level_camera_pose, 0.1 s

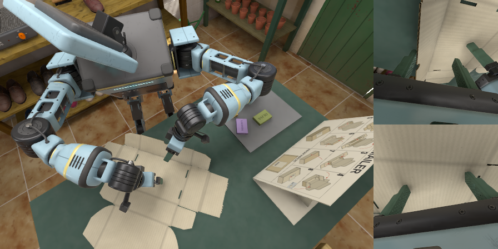R -206 718 163, 0 99 16, -100 0 2, 110. L -105 669 266, -42 90 -13, -29 -27 -92, 70. Base. Camera 734, -6 87 49, 100 7 0
R448680291500599516400500502110 L474667317458590487471473408070 B500500500

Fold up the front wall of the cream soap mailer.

R449684292500598519400500501110 L474668315458590488470473409056
